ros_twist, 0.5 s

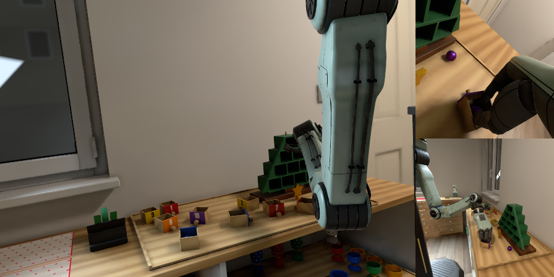R -4 -523 52, 0 0 -100, -78 -63 0, 7, tips 20 38 149, 21 75 150, 8 53 83, -13 49 73. Base. Camera 256 514 391, 15 -98 -10, -99 -14 -10

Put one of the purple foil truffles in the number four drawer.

twist: {linear: {x: 0.000, y: 0.000, z: 0.000}, angular: {x: 0.00, y: 0.00, z: 0.00}}
gripper: {position: 0.018}
thumb: {thumb_x: -0.002, thumb_y: -0.015, thumb_z: -0.001}
index: {index_x: -0.004, index_y: 0.014, index_z: -0.001}
middle: {middle_x: 0.000, middle_y: 0.000, middle_z: 0.010}
ring: {ring_x: 0.000, ring_y: -0.003, ring_z: 0.012}
cmd_vel: {linear: {x: 0.000, y: 0.000}, angular: {z: 0.000}}
